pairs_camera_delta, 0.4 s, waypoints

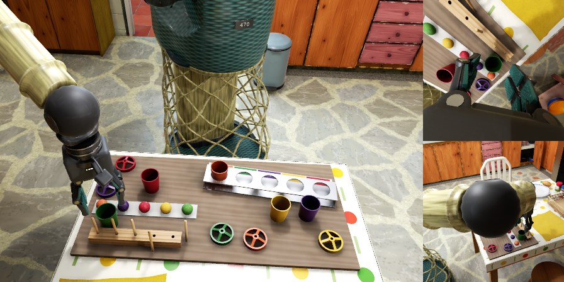R -236 120 720, -2 73 68, -93 24 -28, 62. Camera 1401, 2 -73 -68

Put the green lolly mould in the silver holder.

position x=-1 y=+37 z=+37 rotation rx=-0.4 ry=+5.3 rz=+4.7
